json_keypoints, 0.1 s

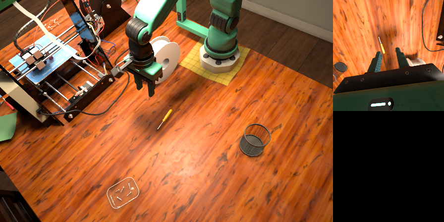R 404 -39 192, 13 -1 -99, 7 -100 2, 40. Camera 665 342 804, -34 -38 -86, -64 76 -9
{"arm": {"points": [388.3, -37.3, 311.2, 401.8, -9.1, 191.6, 405.8, -68.5, 192.9]}}

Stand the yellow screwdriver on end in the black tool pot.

{"arm": {"points": [357.4, -18.2, 259.6, 373.9, 10.2, 140.4, 379.4, -49.1, 142.0]}}
